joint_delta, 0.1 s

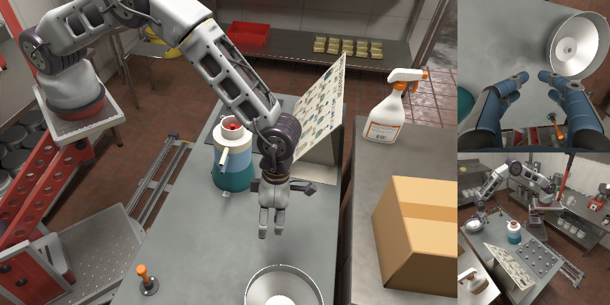R joints 65 57 76 -13 44 75, 456 -649 950, -11 -13 -99, -65 -74 17, 13, tips 18 -15 147, 18 15 147, -18 34 147, -18 -33 147. Torso joints 544. Base. Camera 153 -955 1625, 37 60 -71, 83 -55 -3

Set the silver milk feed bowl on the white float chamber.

R520553434489487418499i500500500m500500500r500500500 B500500500
